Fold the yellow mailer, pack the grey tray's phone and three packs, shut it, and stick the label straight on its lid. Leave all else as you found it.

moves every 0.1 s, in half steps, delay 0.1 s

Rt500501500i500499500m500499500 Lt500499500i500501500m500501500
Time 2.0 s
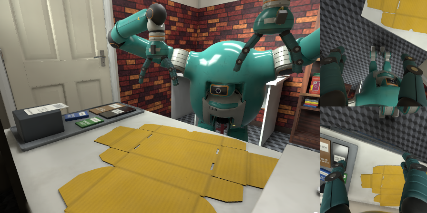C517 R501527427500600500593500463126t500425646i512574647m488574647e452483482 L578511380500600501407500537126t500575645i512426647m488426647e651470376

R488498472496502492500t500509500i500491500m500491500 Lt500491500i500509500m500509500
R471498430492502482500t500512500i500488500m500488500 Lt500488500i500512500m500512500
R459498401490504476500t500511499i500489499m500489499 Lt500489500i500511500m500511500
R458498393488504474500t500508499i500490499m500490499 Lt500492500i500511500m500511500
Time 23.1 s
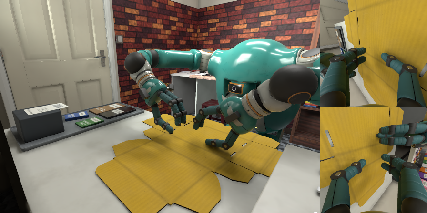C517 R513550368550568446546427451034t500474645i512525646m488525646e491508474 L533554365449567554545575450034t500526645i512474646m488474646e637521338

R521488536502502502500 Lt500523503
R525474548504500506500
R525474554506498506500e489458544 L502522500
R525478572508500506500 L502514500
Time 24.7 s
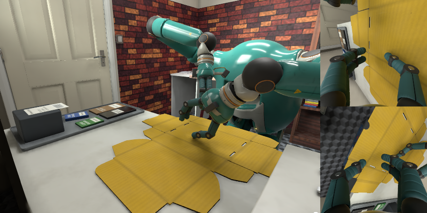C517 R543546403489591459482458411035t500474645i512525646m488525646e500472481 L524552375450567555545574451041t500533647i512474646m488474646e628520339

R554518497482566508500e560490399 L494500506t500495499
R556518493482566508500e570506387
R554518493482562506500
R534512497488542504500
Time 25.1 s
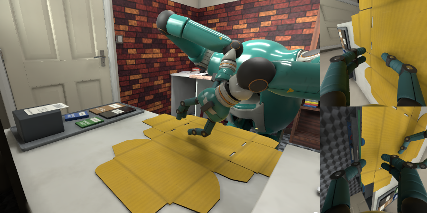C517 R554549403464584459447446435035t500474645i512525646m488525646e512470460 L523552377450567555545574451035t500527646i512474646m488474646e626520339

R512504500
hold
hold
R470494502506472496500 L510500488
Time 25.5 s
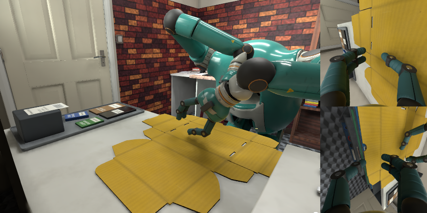C517 R557550403458582461440443444035t500474645i512525646m488525646e519471452 L523552377450567555545574451035t500527646i512474646m488474646e626520339

R440486503512444494500 L520500476
R424482507514432494500 L522500472
R426484505514434494500e418520627 L524502474
R428486499514436494500e440524611 L526502472
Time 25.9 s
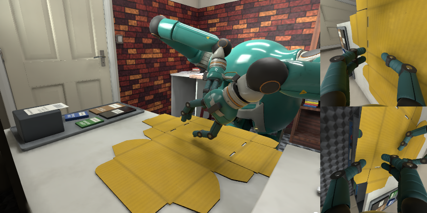C517 R545548403477587455465450421035t500474645i512525646m488525646e504473469 L527552372450567555545574451035t500527646i512474646m488474646e630521338

R432490495512440494500e457528589 L522500476
R426492491504440494500 L520500476
R418496487494442494500 L522502476
R408500481486446494500 L518500480500498500500
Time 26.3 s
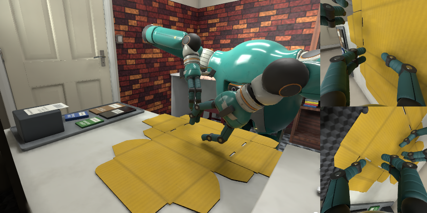C517 R530545402502589455500455411035t500474645i512525646m488525646e493479490 L532552367450567555545574451035t500527646i512474646m488474646e635520338

R406504475482446494500e471574546 L508500490
R402508471480446496500e474590522
R400510468480446496500e478600498
R400510466480446494500e486598474 Le498500500
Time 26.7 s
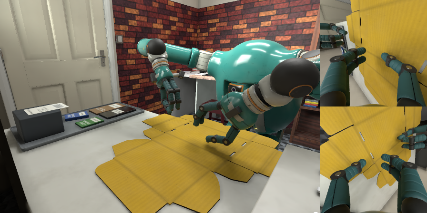C517 R510546396525583449531444423035t500474645i512525646m488525646e487495500 L533552365449567554546574451035t500527646i512474646m488474646e637520337

R412516471482452494500e495580456
R430524477484460496500e503552454
R460534487490476498500
R486534494
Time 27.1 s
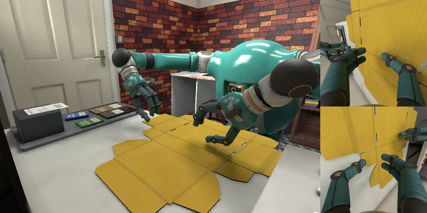C517 R493550390546574451550433445035t500474645i512525646m488525646e486513491 L533551365449567554546574451035t500527646i512474646m488474646e637520337

R498528500
R500510500
hold
hold
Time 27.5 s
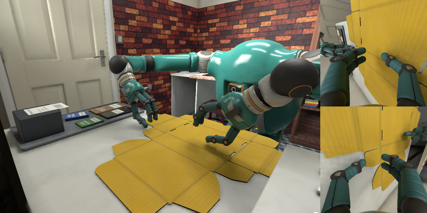C517 R493554390546574451551433446035t500474645i512525646m488525646e486515491 L533552365449567554546574451035t500527646i512474646m488474646e637520337

R498508498 L500510500
R498516496 L500522500
R498514496 L500530500
R500508498 L500526502
R504506494t500497501 L500522502t500504501
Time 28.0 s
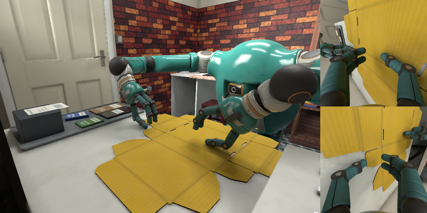C517 R492555390546574451551433446032t500476645i512525646m488525646e486516490 L533555365449567554545574451032t500523645i512474646m488474646e638522337

R508506490t500496501 Lt500507502
R510506488t500495501 Lt500510503
R510506488 Lt500512503
Rt500495501 Lt500514503
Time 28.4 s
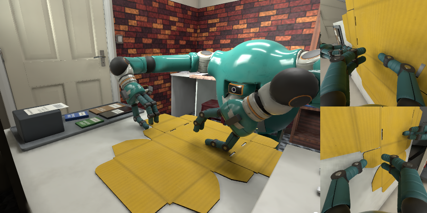C517 R494555388545574451551433446032t500476645i512525646m488525646e486516489 L534556364449567554545574451027t500519643i512474646m488474646e638522337

R506506492t500495502 Lt500515504
Lt500516504
Lt500516504
Lt500517504
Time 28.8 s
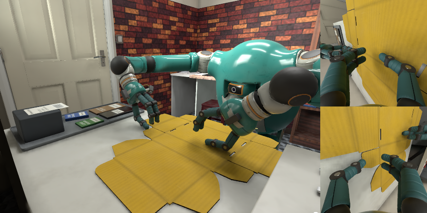C517 R494555388545575451551434445035t500473645i512525646m488525646e486516489 L534556365449567553545574451029t500521644i512474646m488474646e638522337

Lt500518504
Lt500519504
R504502494 Lt500520504
R506492492 Lt500521503
R508484492t500499501 Lt500521503
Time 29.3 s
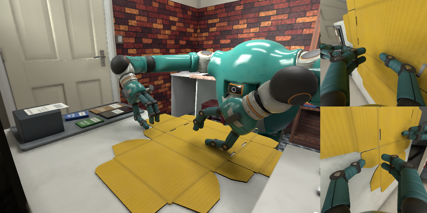C517 R494554388545575451551434445038t500471646i512525646m488525646e486516489 L533555365448567554545574451031t500522644i512474646m488474646e638522337

R506478492498500498500 Lt500522503
R504484494t500504500 Lt500522503
Rt500505499 Lt500523503
Rt500507499
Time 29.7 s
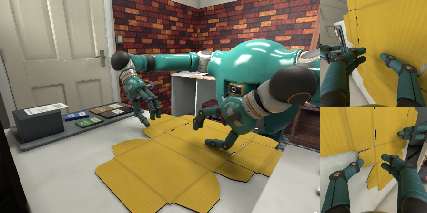C517 R495551387545574451551433445041t500468647i512525646m488525646e486514488 L533555365448567554545574451032t500524644i512474646m488474646e638522337

Rt500508498 Lt500523503
Rt500508498
R504500494t500508498 Lt500523503
Rt500508498
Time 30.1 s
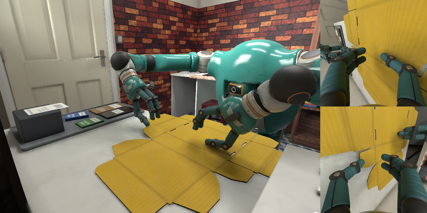C517 R495551387545574451551433445038t500470646i512525646m488525646e486514488 L533555365448567554545574451033t500525644i512474646m488474646e638522337

Rt500508498
Rt500508499
Rt500508499
R508498490t500508499
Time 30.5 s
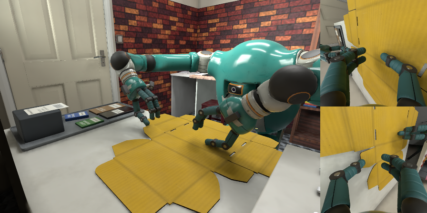C517 R495551387545575451551433445036t500472646i512525646m488525646e486514488 L533555365448567554545574451033t500525644i512474646m488474646e638522337

R516484480496498496500
R526470470494498494500t500509498
R531470464494500494500t500503499e504486480 Lt500522503
R529474464t500496501e506486478
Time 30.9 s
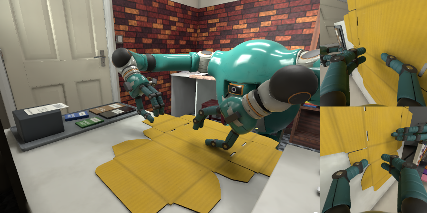C517 R499546383547572450550431447029t500479644i512525646m488525646e487514486 L533555365448567554545575451034t500525645i512474646m488474646e638522337

R533484462498500498500t500494501e508494472
R535492459e510498468
R535500459e511500464
R533506460498500498500e510504470
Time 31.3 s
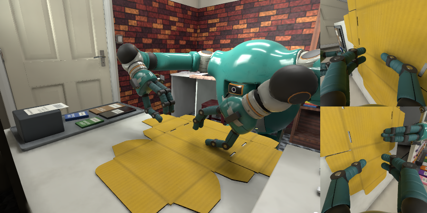C517 R506543375548571449549430448034t500474645i512525646m488525646e488512480 L533555365448567554545574451034t500525645i512474646m488474646e638522337

R529520466496500498500
R522536472496500496500
R516550478496500496500 Lt500521503
R512546488496502496500
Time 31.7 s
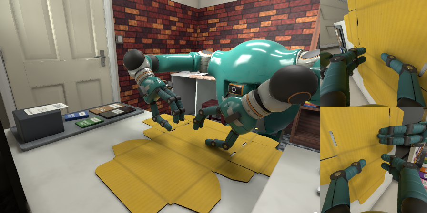C517 R512548369550569447547427450035t500473645i512525646m488525646e490514474 L533555365448567554545574451034t500525645i512474646m488474646e638522337

R518520514498502500500
R521490538502500502500
R523474548504500504500e483468546
R525474552506500504500
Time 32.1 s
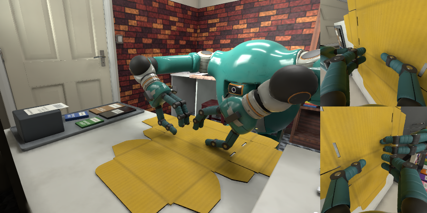C517 R516550373549569447547427450035t500473645i512525646m488525646e489517478 L533555365448567554545574451034t500525645i512474646m488474646e638522337

R525478572508500506500 L500514500
R525482588510502506500 L500504500
R529486578514518508500 L500494500t500520503e498490500
R535490559520538508500 L500488500
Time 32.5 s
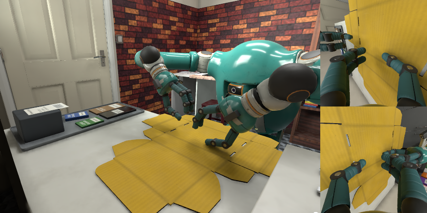C517 R522546390544574449549433444035t500473645i512525646m488525646e486510491 L533553365449567554545574451038t500529646i512474646m488474646e637522337

R541494543524550508500 L494492508t500513501
R544498533526554508500 L482498520t500507501
R546498527526558508500e514442468 L474502530t500502500
R548498525526560508500e521442448 L472502532t500498500
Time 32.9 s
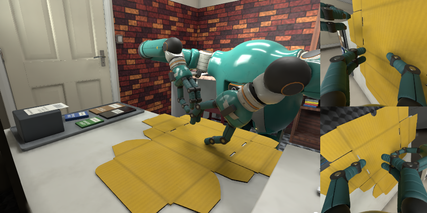C517 R531545399520585452528448419035t500473645i512525646m488526646e487498496 L531551368449567554546574451048t500540648i512474646m488474646e635520337

R548500521522560506500e525450438 L474502530t500496500
R550504517516560506500 L474502528t500494499
R550508511502562506500 L474500528t500492499
R552512507488564508500 L476500526t500492498
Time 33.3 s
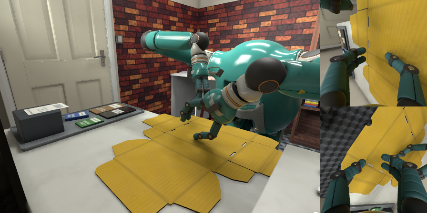C517 R540546403495592460491460409035t500473645i512525646m488526646e492487483 L525552374449567554546574451043t500534647i512474646m488474646e629521339

R554516503484566508500 L486500518t500494499
R556518497482566508500 Lt500496499
R556518493482566508500e580484387
R552516493482562506500e584488399
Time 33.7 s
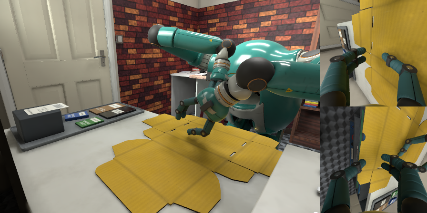C517 R551549403469585458454448428035t500473645i512525646m488526646e502483464 L522552377449567554546574451036t500527646i512474646m488474646e626521339

R532510496488538504500
R510504500496514502500
R500502502
hold
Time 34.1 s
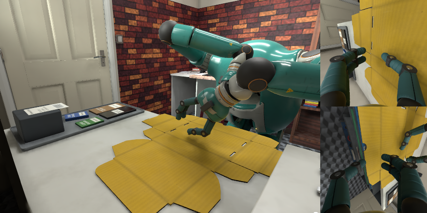C517 R556551403457582461440442444035t500473645i512525646m488526646e514481450 L522551377449567554546574451035t500527645i512474646m488474646e626521339

R496500500502496498500 L502502498
R470494502506472496500 L510502488
R442488503512446494500 L520500476
R428484505514436494500 L524500472
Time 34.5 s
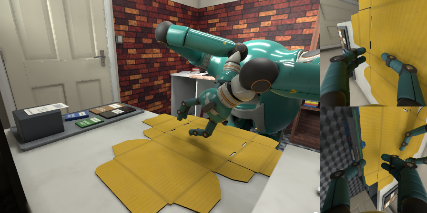C517 R553550403465584458448445435035t500473645i512525646m488526646e510482454 L524552375449567554546574451035t500527645i512474646m488474646e627521339

R428484503514434492500 L526500472e526492494
R428486499514434492500 L526500472
R426488495512434494500 L524500472
R422494489502438496500e471524588 L524502474
